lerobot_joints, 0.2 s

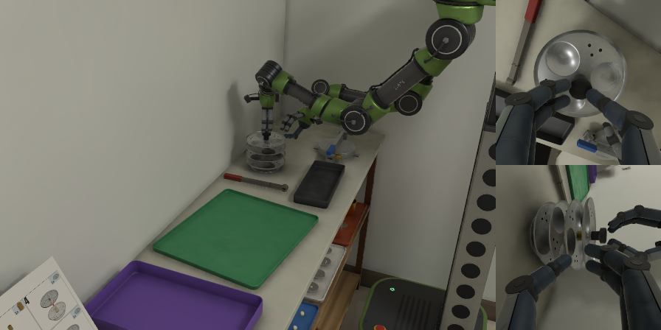R joints -4 15 81 31 -80 -65, 632 -3 115, 37 89 -26, 10 24 97, 16, tips 0 -17 146, 12 16 146, -12 16 147. L joints -6 33 78 33 -89 126, 676 102 166, -1 1 -100, 41 -91 -2, 19, tips 0 19 145, 12 -18 147, -12 -17 146. Torso joints 708. Base. Camera -5 1887 964, 35 -82 -45, -92 -40 2
{"right_j1.pos": -4.2, "right_j2.pos": 14.5, "right_j3.pos": 81.2, "right_j4.pos": 31.3, "right_j5.pos": -79.9, "right_j6.pos": -64.6, "right_grip.pos": 12, "right_thumb_x.pos": 0.0, "right_thumb_y.pos": -16.8, "right_thumb_z.pos": 145.5, "right_index_x.pos": 11.5, "right_index_y.pos": 16.0, "right_index_z.pos": 146.5, "right_middle_x.pos": -11.5, "right_middle_y.pos": 16.0, "right_middle_z.pos": 146.6, "left_j1.pos": -5.8, "left_j2.pos": 32.9, "left_j3.pos": 77.8, "left_j4.pos": 33.3, "left_j5.pos": -89.0, "left_j6.pos": 125.9, "left_grip.pos": 15, "left_thumb_x.pos": 0.0, "left_thumb_y.pos": 18.6, "left_thumb_z.pos": 145.4, "left_index_x.pos": 11.5, "left_index_y.pos": -17.6, "left_index_z.pos": 146.7, "left_middle_x.pos": -11.5, "left_middle_y.pos": -17.1, "left_middle_z.pos": 146.4, "t1.pos": 708.0, "forward.pos": 0.0, "left.pos": 0.0, "turn_left.pos": 0.0}

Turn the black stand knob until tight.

{"right_j1.pos": -4.2, "right_j2.pos": 14.6, "right_j3.pos": 81.1, "right_j4.pos": 31.3, "right_j5.pos": -79.9, "right_j6.pos": -64.6, "right_grip.pos": 13, "right_thumb_x.pos": 0.0, "right_thumb_y.pos": -17.1, "right_thumb_z.pos": 145.6, "right_index_x.pos": 11.5, "right_index_y.pos": 16.5, "right_index_z.pos": 146.7, "right_middle_x.pos": -11.5, "right_middle_y.pos": 16.5, "right_middle_z.pos": 146.8, "left_j1.pos": -9.2, "left_j2.pos": 28.3, "left_j3.pos": 85.4, "left_j4.pos": 13.1, "left_j5.pos": -76.0, "left_j6.pos": 161.0, "left_grip.pos": 16, "left_thumb_x.pos": 0.0, "left_thumb_y.pos": 18.8, "left_thumb_z.pos": 145.3, "left_index_x.pos": 11.5, "left_index_y.pos": -17.8, "left_index_z.pos": 146.8, "left_middle_x.pos": -11.5, "left_middle_y.pos": -17.3, "left_middle_z.pos": 146.3, "t1.pos": 708.0, "forward.pos": 0.1, "left.pos": -0.1, "turn_left.pos": 0.0}
